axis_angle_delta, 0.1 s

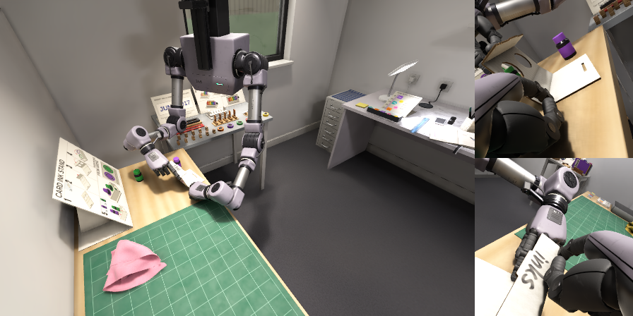R 453 -23 81, -13 18 -97, 38 92 12, 0, tips 33 78 95, 27 111 121, 5 40 64, -11 38 58, -27 36 55. L 445 118 -14, -11 -34 -93, 13 93 -35, 0, tips 33 -78 95, 27 -112 121, 5 -40 64, -11 -37 59, -27 -36 54. Base. Camera 975 604 731, -71 -37 -60, -44 90 -3

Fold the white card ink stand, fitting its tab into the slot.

right position: -3.3 1.1 0.1; rotation: 0.53 -0.85 0.00 3.5; thumb: 0.0 0.0 -0.1; index: 0.0 -0.1 0.1; middle: 0.0 0.0 -0.1; ring: 0.0 0.0 0.0; little: 0.0 0.0 0.1
left position: -0.1 0.1 -0.6; rotation: 0.95 -0.16 0.25 1.7; thumb: 0.0 0.0 0.0; index: -0.2 1.7 0.4; middle: 0.0 0.0 0.0; ring: 0.0 0.0 0.0; little: 0.0 0.0 0.0
base: 0.0 0.0 0.0
